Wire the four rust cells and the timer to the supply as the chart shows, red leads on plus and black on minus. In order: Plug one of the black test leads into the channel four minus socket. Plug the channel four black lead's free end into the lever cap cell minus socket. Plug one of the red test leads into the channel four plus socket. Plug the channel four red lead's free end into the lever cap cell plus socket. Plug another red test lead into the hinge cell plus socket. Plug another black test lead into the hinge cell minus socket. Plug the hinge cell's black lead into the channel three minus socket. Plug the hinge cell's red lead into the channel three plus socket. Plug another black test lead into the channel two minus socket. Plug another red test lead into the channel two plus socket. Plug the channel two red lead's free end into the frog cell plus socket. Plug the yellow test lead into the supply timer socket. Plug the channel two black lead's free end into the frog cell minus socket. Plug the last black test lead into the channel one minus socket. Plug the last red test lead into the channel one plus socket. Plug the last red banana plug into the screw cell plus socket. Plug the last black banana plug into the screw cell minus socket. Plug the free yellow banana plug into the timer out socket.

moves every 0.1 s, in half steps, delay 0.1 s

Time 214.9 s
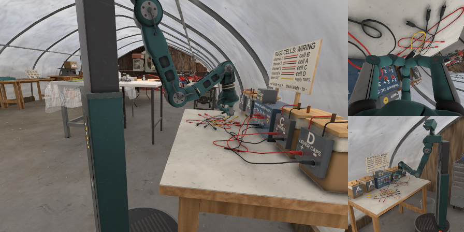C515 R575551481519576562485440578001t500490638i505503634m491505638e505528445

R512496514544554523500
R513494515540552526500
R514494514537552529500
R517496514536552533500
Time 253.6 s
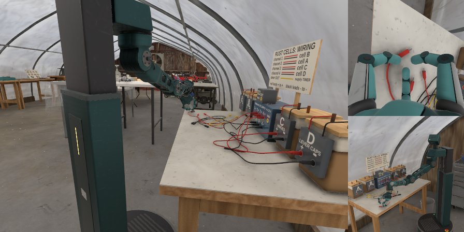C515 R541574595548580537584470455025t500479636i518510637m482511636e498524507

R500478500
hold
hold
hold
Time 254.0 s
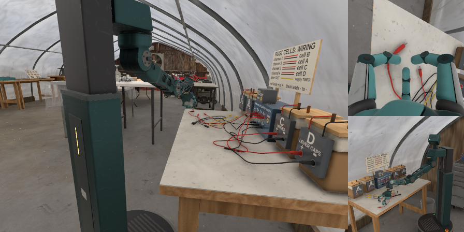C515 R541570595548580536584470455025t500479636i518510637m482511636e498523507

R500498500
R500490500e501488502
R500478500e500476500
R500466500e500464500
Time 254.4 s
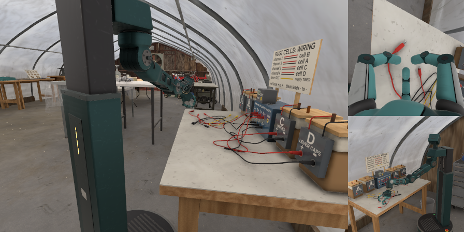C515 R541568595548580536584470455025t500479636i518510637m482511636e498522507

R499458498e500458500
R500448500e501454502
R500448500e501456502
R500454500e500458500
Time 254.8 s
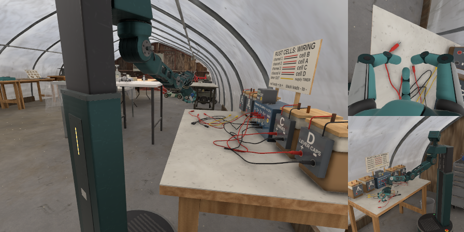C515 R541558595548580537584470455025t500479636i518510637m482511636e498513507

R500456500e500458500
R500456500e500458500
R500458500e500458500
R500460500e500458500
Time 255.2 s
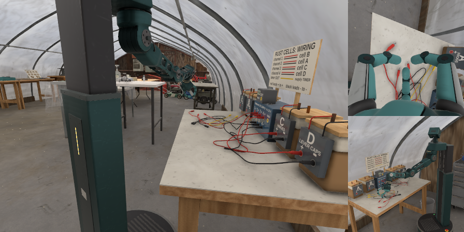C515 R541548595548580537584470455025t500479636i518510637m482511636e498504507

R500460500e500458500
R500460500e500458500
R500460500e500458500
R500458500e500458500
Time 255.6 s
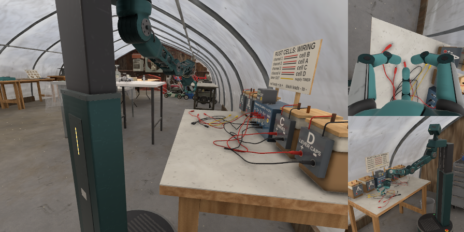C515 R541539595548580536584470455025t500479636i518510637m482511636e498494507

R500458500e500458500
R500458500e500458500
R499462498e500460500
R500470500e502460499
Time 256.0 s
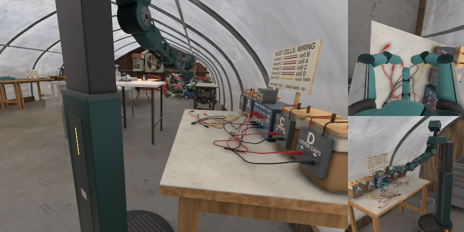C515 R541530595548580537584470455025t500479636i518510637m482511636e498485507

R500482500e500474500
hold
hold
hold
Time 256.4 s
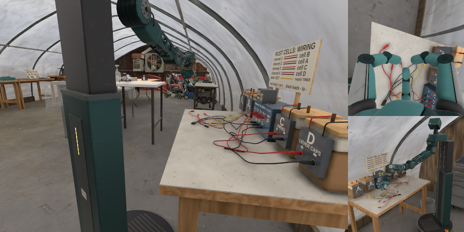C515 R541527595548580537584470455025t500479636i518510637m482511636e498480507

hold
R481506487500498500500
R458514473498496501500
R435526458498492501500
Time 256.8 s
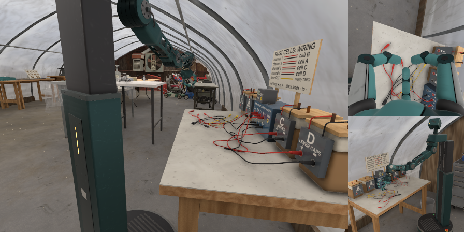C515 R538528593547580537585470456025t500479636i518510637m482511636e497483506

R419530448498490501500
R408536442498490501500
R404538440498488501500
R403540438497484503500
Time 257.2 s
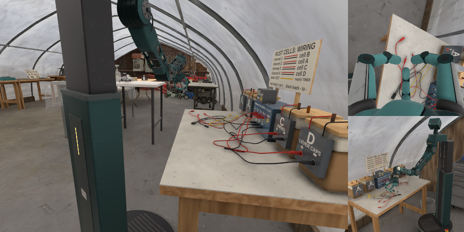C515 R520534582544580540588470463025t500479636i518510637m482511636e488502496

R404538440497484503500
R404538440497484503500
R404538440497482503500
R404540440497482503500
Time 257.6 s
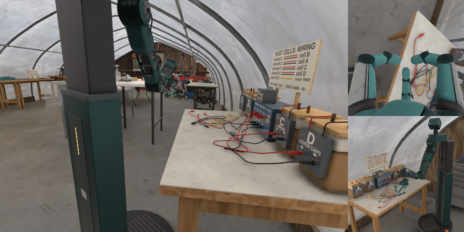C515 R498543568537582544592471475025t500479636i518510637m482511636e477516483

R404538440497482503500
R404538440497482503500
R406538439497484503500
R407536440497484503500
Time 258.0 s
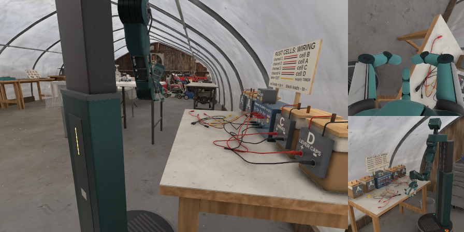C515 R477551555530583547595472488025t500479636i518510637m482511636e468525468

R405536441497484503500
R405538441498486501500
R407538440497486500500
R415532446498488501500
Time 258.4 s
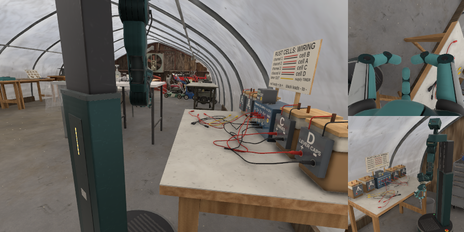C515 R456560542524584549596473500025t500479636i518510637m482511636e462529454

R427528454498492501500
R445522466498494501500
R462514474
R481508487500498503500
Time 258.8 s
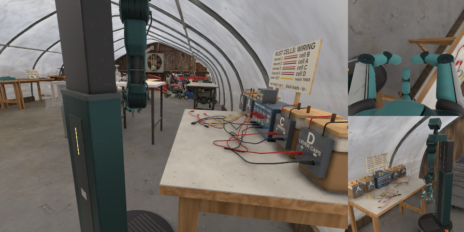C515 R441565532521585549596473505025t500479636i518510637m482511636e461531444

R495502497
hold
hold
B497500504
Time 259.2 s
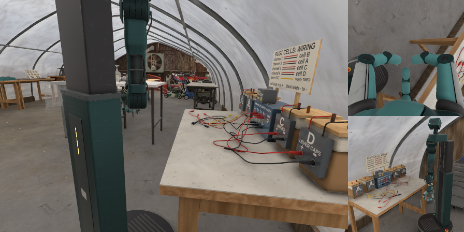C515 R439566531520585549596474506025t500479636i518510637m482511636e461531443

B488500515
B475499531
R493498495 B463498546
B453498556
